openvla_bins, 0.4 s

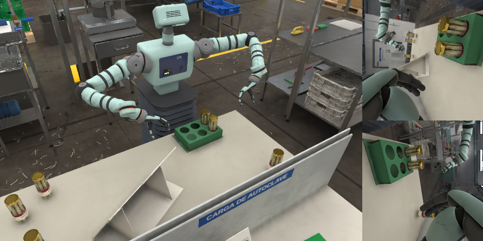R -100 61 1317, 42 89 19, 78 -46 43, 65, tips 13 0 104, 18 78 106, 4 78 106. L 372 -101 1534, 13 99 5, 93 -14 35, 64, tips 12 -1 104, 18 -78 106, 3 -78 105. Base. Camera 1088, 0 -79 -61

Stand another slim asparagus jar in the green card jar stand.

126 130 127 128 128 128 203 128 128 128 128 128 128 128 128 128 126 129 126 128 128 128 205 128 128 128 128 128 128 128 128 128 151 53 128
